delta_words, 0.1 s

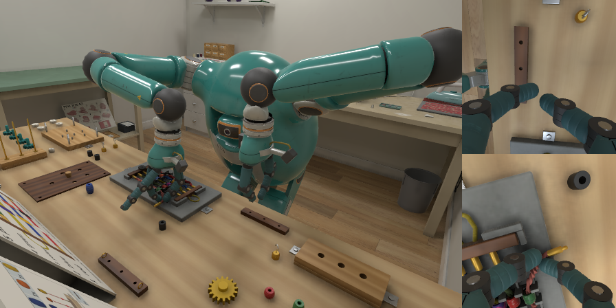R -148 405 605, -9 99 -7, -75 -11 -65, 44, tips 0 -6 143, 12 104 128, -12 7 146. L 67 341 540, 4 100 6, -61 7 -79, 48, tips 0 9 145, 12 -9 146, -12 -103 128. Base. Camera 434, 2 42 91, 100 -4 0

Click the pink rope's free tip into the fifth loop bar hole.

R right 6 ccw 9 open 2t500498501i500500500m500502501 L right 0 open 1t500500500i500500500m500500500
